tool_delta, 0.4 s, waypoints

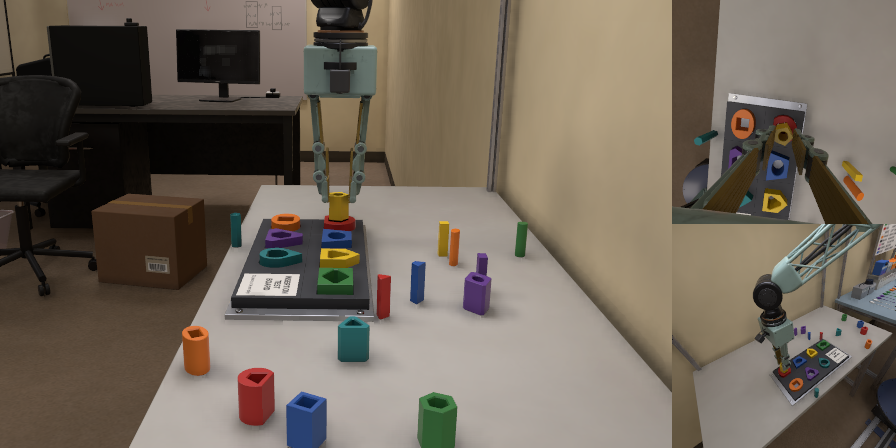R 8 282 1149, 0 100 0, 100 0 -2, 33. Base. Camera 378, 0 29 96, 100 -1 0

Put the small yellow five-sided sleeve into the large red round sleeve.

R500500510500500500490 B500500500
